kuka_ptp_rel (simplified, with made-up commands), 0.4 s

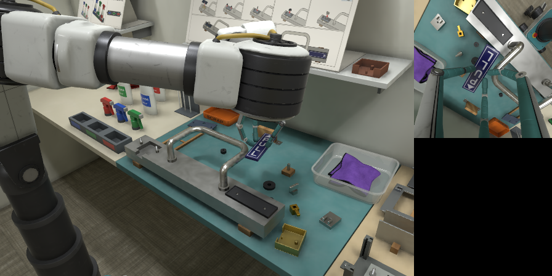R joints 74 64 -85 115 79 -84 -49, 511 -327 169, 0 0 -100, -18 98 0, 28, tips 0 -27 198, 11 13 196, -12 12 196. Torso joints 452. Base. Camera -145 -763 672, 61 59 -52, 66 -75 -8

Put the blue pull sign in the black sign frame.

PTP_REL {A1 -2.56, A2 4.90, A3 1.75, A4 4.66, A5 -0.54, A6 0.57, A7 26.77}
GRIP(13.2)
